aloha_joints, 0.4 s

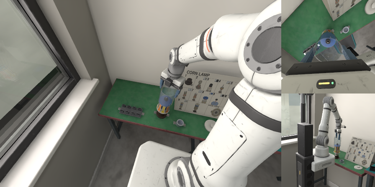R joints -21 9 124 0 47 46, 432 145 1035, 0 1 -100, -43 -90 -1, 89. Torso joints 524. Base. Camera -6 172 1547, 58 18 -80, 30 -95 0
[-0.368, 0.162, 2.158, 0.007, 0.820, 0.810, 0.81, 0.524, 0.000, 0.000, 0.000]

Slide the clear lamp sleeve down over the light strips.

[-0.368, 0.241, 2.204, 0.008, 0.694, 0.809, 0.80, 0.524, 0.000, 0.000, 0.000]
